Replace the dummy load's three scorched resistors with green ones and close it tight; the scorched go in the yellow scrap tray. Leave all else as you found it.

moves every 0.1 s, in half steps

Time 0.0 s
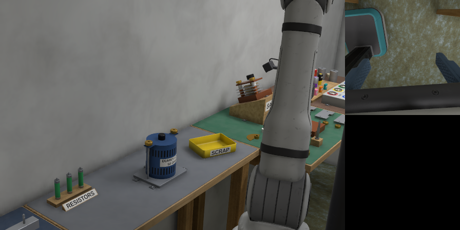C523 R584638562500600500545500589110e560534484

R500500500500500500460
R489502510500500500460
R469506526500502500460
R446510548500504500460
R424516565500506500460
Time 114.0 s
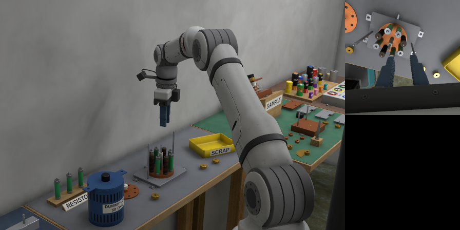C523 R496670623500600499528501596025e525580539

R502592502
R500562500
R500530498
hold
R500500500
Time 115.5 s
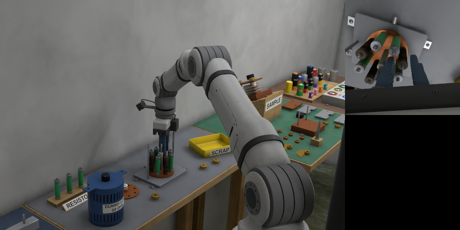C523 R496693623501600500528500596025e523592544

R502500500500500502483
hold
R500500500500500500500
hold
hold
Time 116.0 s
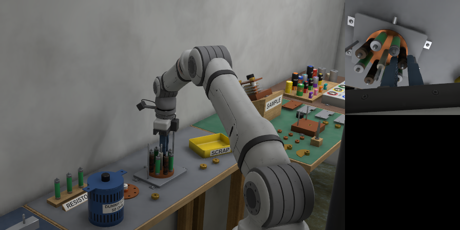C523 R496693623500600500528500596014e523592544

hold
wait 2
R500478500
R500454500500502502500
R500422500503504506500
R504400501503506510500
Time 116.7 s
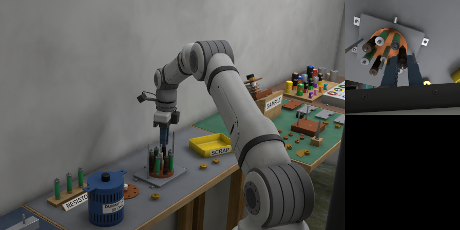C523 R496683623498600501530500595014e524586542

R507382507504508514500
R512378513504508516500
R525382523507512519500
R541394535509516525500
R562428554512518529500
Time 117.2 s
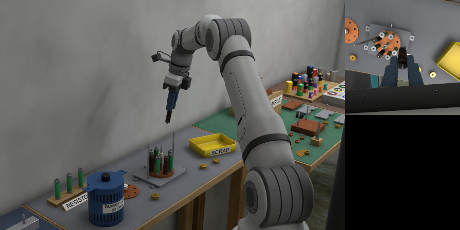C523 R502652629482598508540500592014e534572536

R578468568514518530500
R585508577516520530500
R589530577518520530500
R591538577518518528500
R591540579518518526500
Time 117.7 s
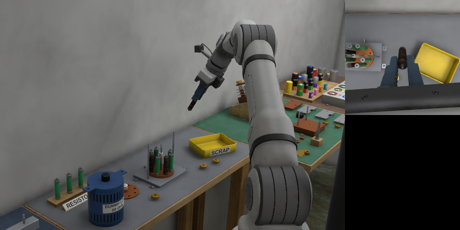C523 R525653649459587527555500583014e551578542

R589546579520520526500
R586552573522520525500
R577566566521518523500
R564584556519516522500
R544602541517514518500
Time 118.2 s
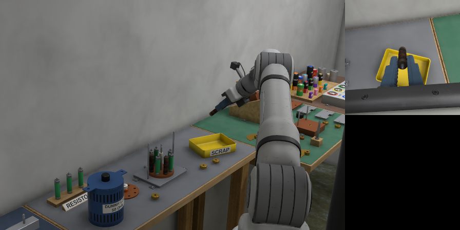C523 R547670667447569549569500573014e566598551

R528604527514512512500
R514586514509508507500
R503562506504504503500
R498532500502502502500
hold
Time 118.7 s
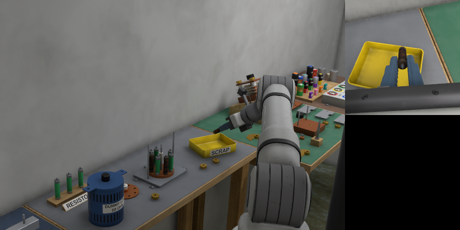C523 R551690671446562558573500568014e569613554

hold
R500522500
R500544500
R500550500
R500536500500500500512
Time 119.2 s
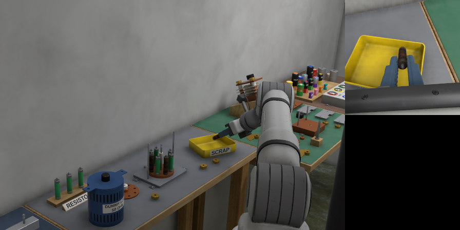C523 R551696671447562557573500568014e569618555

R500520498
R500506500
hold
hold
hold
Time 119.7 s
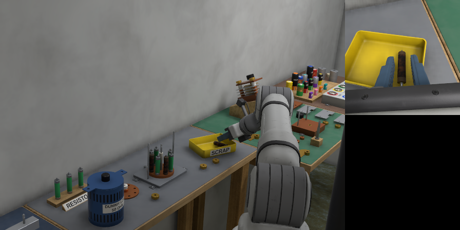C523 R551699671447562557573500568026e569620555

hold
hold
hold
R500476500
R498450498
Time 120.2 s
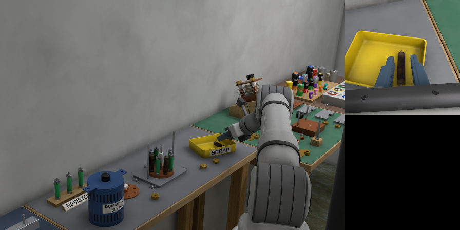C523 R551698671447562557573500568026e569619555

R489420491497498496500
R477404481493498493500
R455404466489498489500
R433422450486498488500
R415452441486496488500
